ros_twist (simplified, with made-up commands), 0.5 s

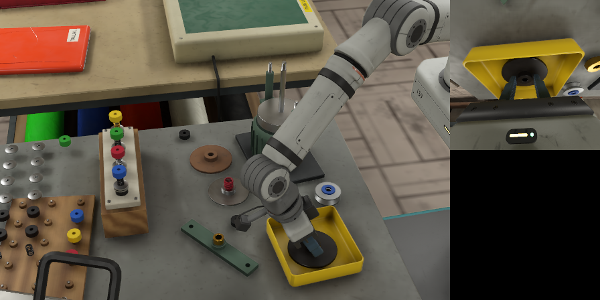R 565 332 28, -47 -3 -88, 6 -100 0, 37. Base. Camera 920 1184 1020, -16 -75 -64, -98 21 0

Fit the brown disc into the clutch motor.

twist: {linear: {x: -0.001, y: 0.000, z: 0.018}, angular: {x: 0.00, y: 0.00, z: 0.00}}
gripper: {position: 0.045}
cmd_vel: {linear: {x: 0.000, y: 0.000}, angular: {z: 0.000}}
